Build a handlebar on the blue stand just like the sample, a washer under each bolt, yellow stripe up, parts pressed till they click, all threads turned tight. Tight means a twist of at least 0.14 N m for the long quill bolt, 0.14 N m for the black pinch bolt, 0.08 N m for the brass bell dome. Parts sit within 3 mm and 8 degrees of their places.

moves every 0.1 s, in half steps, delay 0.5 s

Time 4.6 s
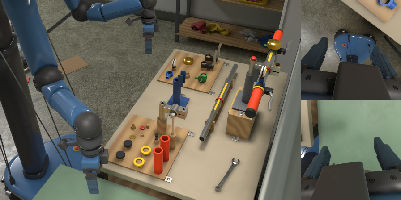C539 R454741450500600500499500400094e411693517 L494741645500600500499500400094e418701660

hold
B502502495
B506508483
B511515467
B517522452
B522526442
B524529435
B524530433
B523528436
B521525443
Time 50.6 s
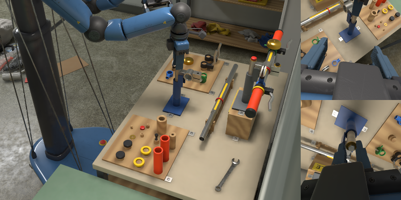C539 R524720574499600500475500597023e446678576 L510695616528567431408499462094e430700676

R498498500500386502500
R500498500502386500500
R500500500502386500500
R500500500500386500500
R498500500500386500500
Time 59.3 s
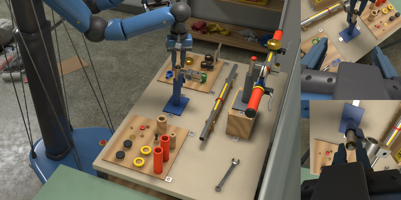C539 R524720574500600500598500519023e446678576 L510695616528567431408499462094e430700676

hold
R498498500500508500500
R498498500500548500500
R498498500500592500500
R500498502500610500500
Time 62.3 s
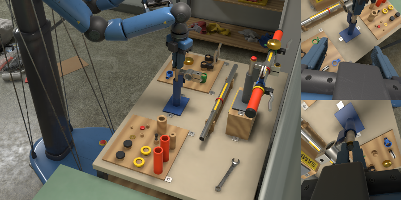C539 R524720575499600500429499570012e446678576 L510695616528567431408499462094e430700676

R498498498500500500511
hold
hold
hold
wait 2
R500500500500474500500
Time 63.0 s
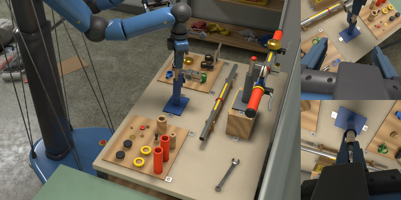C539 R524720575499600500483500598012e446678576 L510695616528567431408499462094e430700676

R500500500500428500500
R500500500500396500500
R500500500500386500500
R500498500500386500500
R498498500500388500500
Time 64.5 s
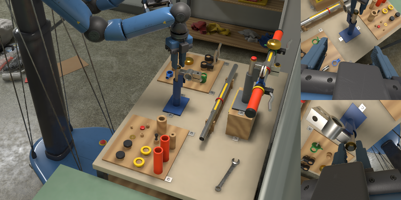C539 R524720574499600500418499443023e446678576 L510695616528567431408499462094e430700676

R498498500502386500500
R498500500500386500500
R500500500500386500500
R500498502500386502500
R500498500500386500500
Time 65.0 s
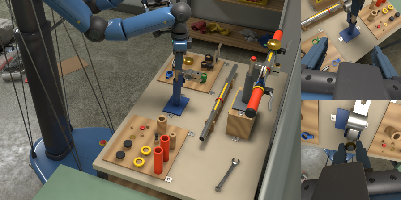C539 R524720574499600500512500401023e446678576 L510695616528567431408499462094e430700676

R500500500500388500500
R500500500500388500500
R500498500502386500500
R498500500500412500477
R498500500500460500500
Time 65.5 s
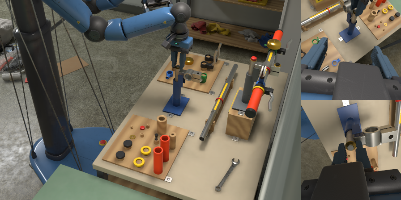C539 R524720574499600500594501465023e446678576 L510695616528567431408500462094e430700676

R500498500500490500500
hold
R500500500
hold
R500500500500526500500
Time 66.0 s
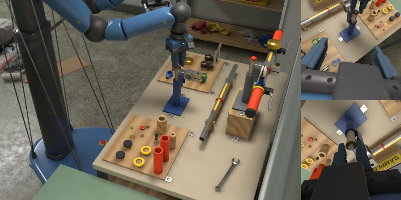C539 R524720574500600500579501561023e446678576 L510695616528567431408499462094e430700676

R500500500500570500500
R500500500500600500500
R500500500500608500500
R500500500500608500500
R500500500500610500500
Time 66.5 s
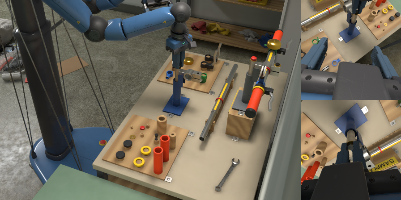C539 R524719574500600500577501564012e446678576 L510695616528567431408500462094e430700676

R500500500498610500500
R502500500498610500500
R502500500500610500500
R502500500500610498500
R502500500498610498500
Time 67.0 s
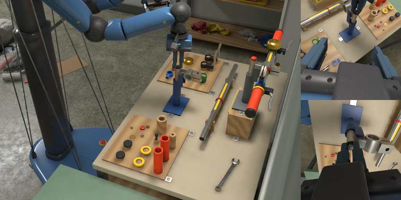C539 R524720574499600500598501482012e446678576 L510695616528567431408500462094e430700676

R502500500498610500500
R502500500500610500500
R502500500500610498500
R502500498498610498500
R502500498498610498500
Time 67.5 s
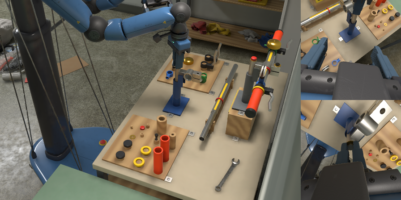C539 R524720575499600500533500406012e446678576 L510695616528567431408500462094e430700676

R502500498498610498500
R502500498498610500500
R502500498500610500500
R502500498500610498500
R501500496498610498500
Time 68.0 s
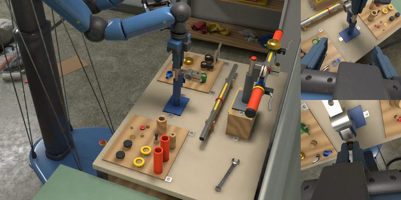C539 R524720575499600500434499425012e446678576 L510695616528567431408500462094e430700676

R499500496498610500500
R500500498498588500500
R502500500500544500500
R502500500
hold
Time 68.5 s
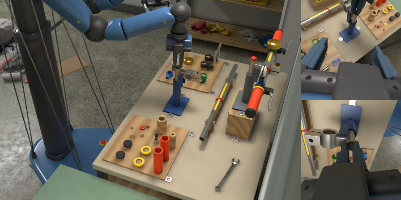C539 R524720575499600500402499519012e446678576 L510695616528567431408499462094e430700676

hold
R502500500500502500510
R502500500500500500507
hold
hold
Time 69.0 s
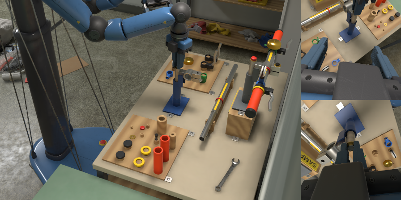C539 R524720575499600500430499571013e446678576 L510695616528567431408500462094e430700676

hold
hold
R498492500
R498478500
R495476493500490500516
R487488480500472500500
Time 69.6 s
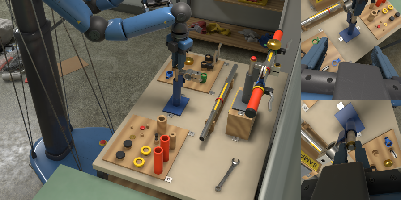C539 R524720574499600500430499572020e446678576 L510695616528567431408499462094e430700676

R479510467500454502500
R474526461500442502500
R470536460500438502500
R468540462500436502500
R469542464501434504500
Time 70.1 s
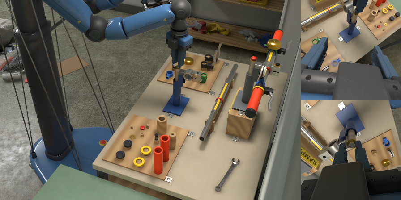C539 R523716573499600500426499567020e447677576 L510695616528567431408499462094e430700676

R469542466503434504500
R469540468504436501500
R469540468504436499500
R469540466502434500500
R467540468502434500500
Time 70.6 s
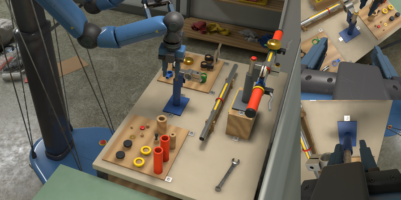C539 R516725563497600500401497516036e440683572 L510695616528567431408499462094e430700676

R465540469502434500500
R467540468502434500500
R467542468502436500500
R465540469502436500500
R465540469502434498500
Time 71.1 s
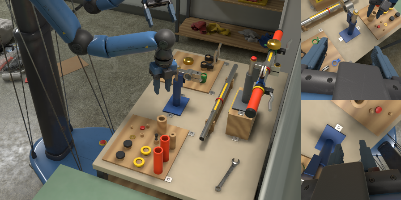C539 R507736554496600500411497455036e432688569 L510695616528567431408499462094e430700676

R465540469502434498500
R466536471500436498500
R468534470499440496500
R472530476499450496500
R482520484500466498500
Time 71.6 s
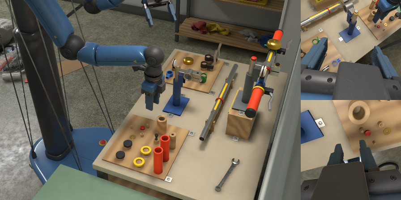C539 R497748545497600501454499411036e423692567 L510695616528567431408499462094e430700676

R491510491500482500500
R497502496498492500500
hold
hold
hold
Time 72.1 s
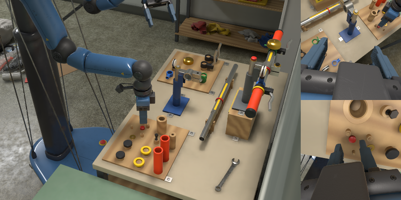C539 R489757537500600500507500400036e415695566 L510695616528567431408500462094e430700676

R500512500
R500528502502502500500
R500538502
R500542502
R500534502
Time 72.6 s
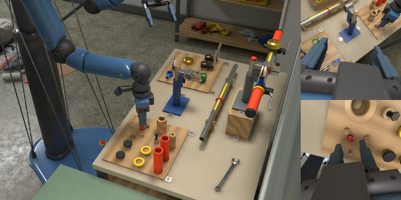C539 R488758537499600499513500401036e414695566 L510695616528567431408499462094e430700676

R500520500
hold
R498502500
R498500500500500500464
hold
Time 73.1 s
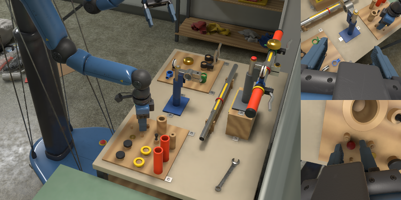C539 R488766537499600500512500401036e415695566 L510695616528567431408500462094e430700676

hold
hold
hold
hold
hold
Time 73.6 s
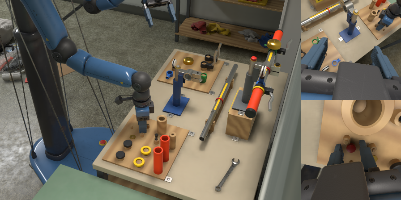C539 R488769537500600500512500401036e415695566 L510695616528567431408500462094e430700676

hold
R500494502
R500484502
R500472500
R502462502
R514450510502492500500
R525440521502480500500
R541432535502468500500
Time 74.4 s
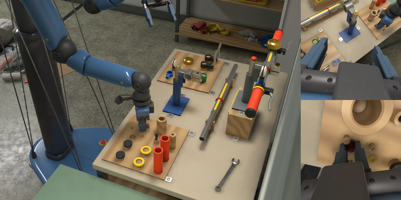C539 R488768537500600500512500401018e415695566 L510695616528567431408499462094e430700676

R555426549502458500500
R560420554502454498500
R560418554501454496500
R558420554501454496500
R556420555501454494500
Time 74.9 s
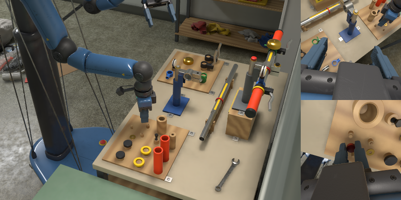C539 R491756539500600501519501402018e416695566 L510695616528567431408500462094e430700676

R554420557501454494500
R555424559499454494500
R553438563498454498500
R549456564496456503500
R533480550495468505500
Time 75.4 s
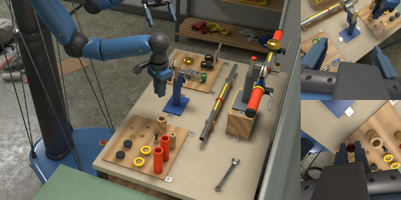C539 R507735554502600502558501419018e429689568 L510695616528567431408499461094e430700676

R516498530497480506500
R504502514499490504500
hold
hold
hold
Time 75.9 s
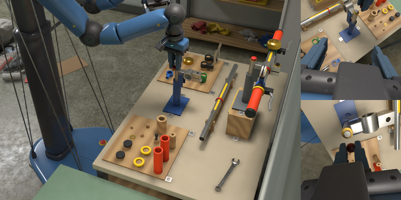C539 R522716570503600502588498452018e444680574 L510695616528567431408500461094e430700676

hold
hold
R500502500
R500502500
hold
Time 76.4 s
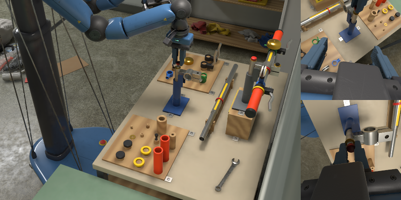C539 R524716574500600500592500461018e447677576 L510695616528567431408500462094e430700676

hold
R498506502498502500500
R499510504
R498512502
R498510500
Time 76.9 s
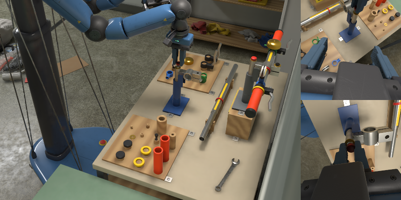C539 R524717574500600500592500460018e447677576 L510695616528567431408499462094e430700676

R500508500
R500508500
hold
hold
hold
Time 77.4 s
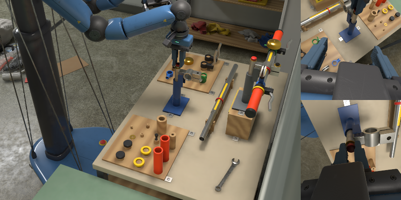C539 R524718575500600499591500460018e446678576 L510695616528567431408499462094e430700676

R500506502500500500510
R500502502500500500507
hold
hold
hold
